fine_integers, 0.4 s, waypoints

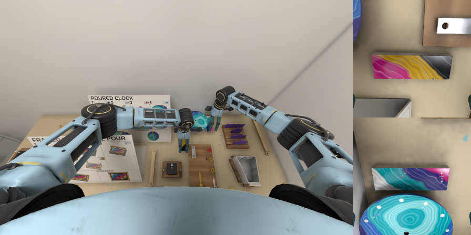R 517 -217 72, -1 8 -100, -100 -2 1, 112, tips 19 -75 126, 19 75 126, -19 75 126, -19 -75 126. L 390 -37 63, 0 0 -100, -100 -2 0, 112, tips 18 75 126, 19 -75 126, -19 -74 126, -19 74 126. Base. Head 0 57. Camera 125 -2 707, 54 0 -84, 0 -100 0
51670,-21660,7245,-22081,21670,1006,11170,1858,-7503,12571,1857,7481,12552,-1857,7524,12624,-1857,-7541,12601,39008,-3713,6290,-22383,22031,45,11170,1808,7497,12611,1857,-7477,12575,-1857,-7448,12603,-1857,7445,12605,0,0,0,15,10009

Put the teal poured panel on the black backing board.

51864,-21728,6500,-21917,21771,924,11170,1858,-7502,12573,1857,7480,12550,-1857,7609,12552,-1857,-7537,12605,38956,-3720,6260,-22377,22042,41,11170,1808,7503,12559,1857,-7535,12594,-1857,-7378,12676,-1857,7461,12590,1,-17,0,41,9998
